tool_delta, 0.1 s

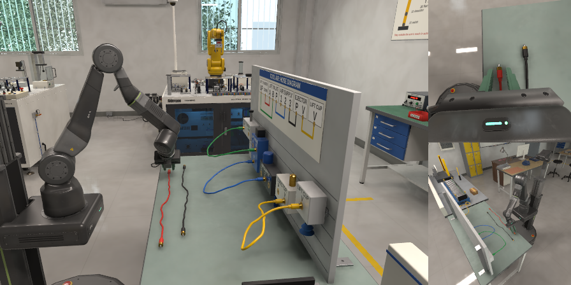R -212 537 1299, -6 76 64, 100 0 10, 28. Base. Camera 570, 0 31 95, 100 0 0

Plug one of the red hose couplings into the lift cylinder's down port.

R492500514500500500500 B500500500
